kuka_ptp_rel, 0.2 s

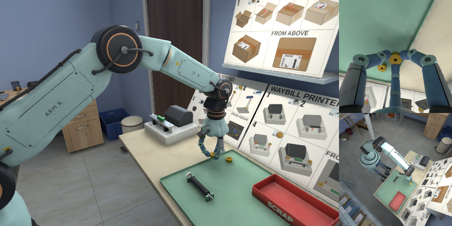R joints 11 39 72 2 60 -79, 571 -113 55, -1 0 -100, 39 92 0, 20, tips 0 -18 146, 15 9 146, -15 8 147. Torso joints 191. Base. Camera 32 -499 488, 60 70 -37, 75 -67 -5

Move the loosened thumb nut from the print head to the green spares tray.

PTP_REL {A1 1.12, A2 1.36, A3 0.49, A4 0.24, A5 -2.09, A6 2.78}
GRIP(4.5)
